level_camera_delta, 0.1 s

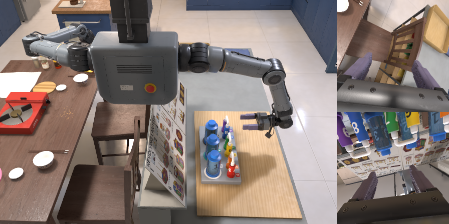R 368 1092 1182, -100 6 3, -3 -8 -100, 76. L -432 976 1706, 24 83 51, 92 -36 14, 94. Base. Camera 1304, -2 65 76, 100 2 0

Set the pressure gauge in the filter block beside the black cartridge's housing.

R534512546483503486483 L500500500 B500500500
